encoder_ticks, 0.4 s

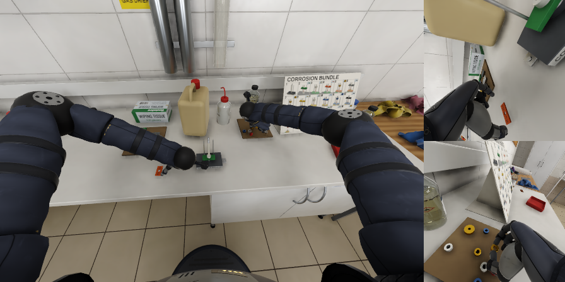R joints 87 23 -111 64 -124 82 -34, 708 -265 45, 38 2 -93, 5 -100 0, 5, tips 17 32 107, 18 60 108, 7 44 65, -10 42 58, -21 41 53. L joints 98 21 -128 114 -128 97 -85, 482 198 40, -8 61 -79, -99 -14 0, 48, tips 15 -4 124, 15 -90 126, 6 -44 74, -10 -40 66, -22 -39 60. Torso joints 679. Base. Camera 130 -2 560, 68 -2 -73, -3 -100 0
3042,2314,789,2782,632,2975,1658,5,17,32,107,18,60,108,7,44,65,-10,42,58,-21,41,53,3165,2293,597,3342,589,3153,1078,48,15,-4,124,15,-90,126,6,-44,74,-10,-40,66,-22,-39,60,679,0,0,2048

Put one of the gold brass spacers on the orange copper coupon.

3042,2314,789,2782,632,2976,1658,0,17,34,105,19,55,105,7,44,65,-10,41,58,-21,41,53,3192,2456,615,3437,515,3014,1113,48,15,-4,124,15,-90,126,6,-44,74,-10,-40,66,-21,-39,60,679,0,0,2048
